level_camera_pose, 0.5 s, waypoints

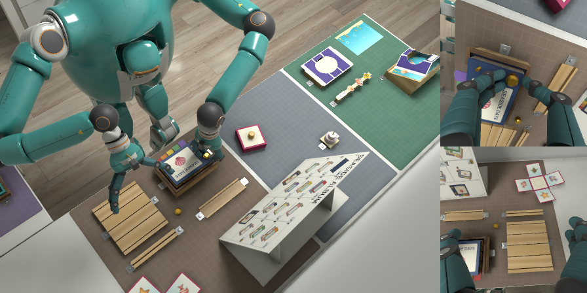R -145 1022 434, 39 77 -50, -77 -3 -64, 126, tips 0 -93 133, 12 92 135, -12 91 135. L 29 1139 617, 0 100 1, 82 1 -57, 26, tips 0 22 145, 12 -21 147, -12 -21 147. Base. Camera 2016, 5 87 50, 100 -6 0
R464756359539577450423497436126t500500500i500500500m500500500 L507785404500600501582501443026t500500500i500500500m500500500 B500500500

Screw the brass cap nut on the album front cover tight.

L507785405500600501587500549026m500500499
